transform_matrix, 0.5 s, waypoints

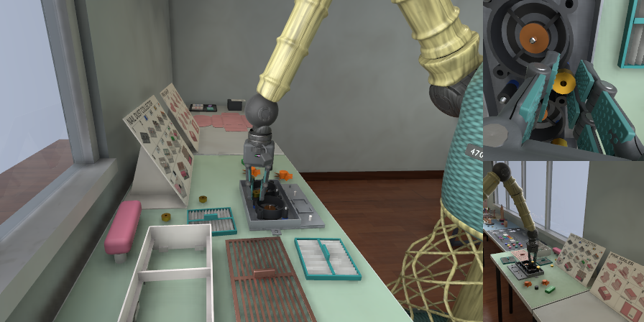R 663 -180 62, 0 0 -100, 98 -22 0, 21. Base. Camera 797 507 426, -12 -92 -36, -99 11 4
matrix: 0.219 0.976 -0.002 0.663 0.976 -0.219 -0.001 -0.180 -0.001 -0.002 -1.000 0.062; gripper: 0.021
base: 0.000 0.000 0.000

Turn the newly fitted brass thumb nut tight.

matrix: -0.243 0.970 -0.008 0.662 0.970 0.243 -0.004 -0.179 -0.002 -0.009 -1.000 0.064; gripper: 0.036
